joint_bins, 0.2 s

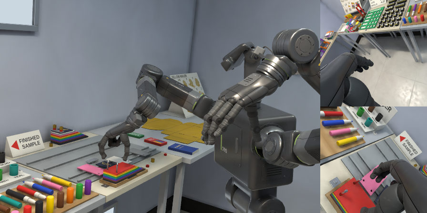R joints 123 38 -111 121 70 -87 108, 474 -156 90, 0 0 -100, 90 -43 0, 61, tips 15 8 124, 24 84 125, 6 85 126, -10 40 66, -22 39 59. L joints 19 112 24 88 110 -89 7, 381 494 354, 0 0 -100, -100 0 0, 96, tips 15 12 123, 21 -106 124, 4 -106 125, -13 -107 122, -28 -104 102. Torso joints 212. Base. Camera 788 1195 556, -32 -93 -19, -95 31 10

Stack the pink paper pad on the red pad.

126 143 127 129 120 148 93 163 128 128 128 128 128 128 128 128 128 128 128 128 128 128 128 128 128 128 128 128 128 128 255 128 128 128 128 128 128 128 128 128 128 128 128 128 128 128 128 128 128 128
